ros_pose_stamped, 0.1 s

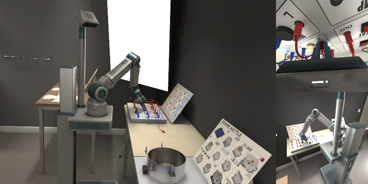R 460 357 60, 50 -25 -83, 44 90 0, 11. Base. Camera 170 -1601 683, 11 97 -23, 99 -9 7
pose: {position: {x: 0.4598, y: 0.3565, z: 0.0601}, orientation: {x: 0.216, y: 0.931, z: -0.068, w: 0.285}}
gripper: {position: 0.0108}
base: {forward: 0.0000, left: 0.0000, turn_left: 0.000}

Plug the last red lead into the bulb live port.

pose: {position: {x: 0.4596, y: 0.3568, z: 0.0607}, orientation: {x: 0.217, y: 0.931, z: -0.064, w: 0.287}}
gripper: {position: 0.0268}
base: {forward: -0.0001, left: 0.0000, turn_left: 0.000}
